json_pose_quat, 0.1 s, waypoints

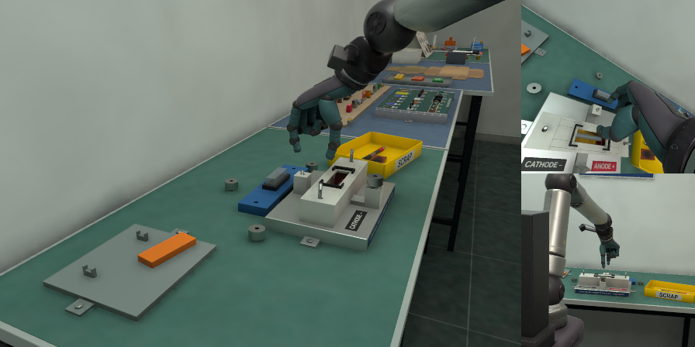R 627 -21 110, -1 0 -100, 100 -3 -1, 34, tips 14 13 124, 15 80 125, 6 44 74, -10 40 66, -21 39 60. Camera 269 613 346, 56 -75 -36, -80 -60 0
{"arm": {"position": [0.627, -0.021, 0.110], "rotation": [0.001, -0.718, -0.696, 0.004], "gripper": 0.034, "thumb": [0.014, 0.013, 0.124], "index": [0.015, 0.080, 0.125], "middle": [0.006, 0.044, 0.074], "ring": [-0.010, 0.040, 0.066], "little": [-0.021, 0.039, 0.060]}}

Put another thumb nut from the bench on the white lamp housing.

{"arm": {"position": [0.667, -0.013, 0.105], "rotation": [0.000, -0.700, -0.714, 0.000], "gripper": 0.033, "thumb": [0.015, 0.013, 0.124], "index": [0.015, 0.081, 0.125], "ring": [-0.010, 0.040, 0.065]}}
